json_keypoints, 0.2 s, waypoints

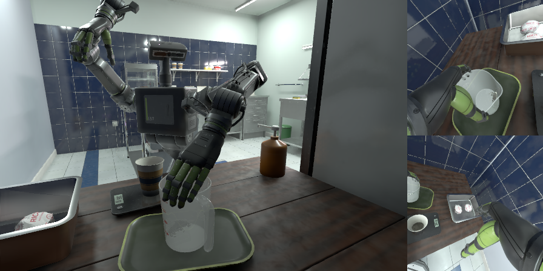R 454 10 1172, 0 0 -100, 100 0 0, 96, tips 15 -12 123, 21 106 124, 4 106 125, -13 107 122, -28 104 102. L 597 370 861, -2 -23 -97, -99 12 0, 96, tips 16 10 122, 21 -118 116, 4 -115 120, -12 -111 119, -28 -109 99. Camera 1011 562 1087, -92 -33 -22, -34 94 0
{"right": {"points": [453.9, 9.7, 1292.1, 395.7, 9.5, 1172.2, 511.7, 9.6, 1172.0], "thumb": [14.9, -12.0, 123.1], "index": [21.1, 105.6, 124.2], "middle": [3.9, 106.3, 125.3], "ring": [-12.6, 106.7, 121.6], "little": [-28.2, 104.3, 102.2]}, "left": {"points": [600.3, 397.5, 978.2, 539.7, 376.8, 861.3, 654.9, 363.0, 861.6], "thumb": [16.0, 9.6, 122.3], "index": [21.4, -117.5, 115.8], "middle": [4.1, -115.0, 120.4], "ring": [-12.3, -110.9, 118.9], "little": [-28.1, -109.2, 99.0]}}

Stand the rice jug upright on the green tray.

{"right": {"points": [454.0, 9.6, 1292.1, 395.8, 9.5, 1172.2, 511.8, 9.6, 1172.1]}, "left": {"points": [600.5, 398.1, 973.9, 538.8, 377.3, 857.6, 653.9, 363.5, 856.8], "thumb": [12.9, -23.6, 123.4], "index": [21.2, -93.8, 122.7], "middle": [4.1, -94.1, 123.3], "ring": [-11.0, -104.5, 120.8], "little": [-28.4, -110.2, 98.3]}}
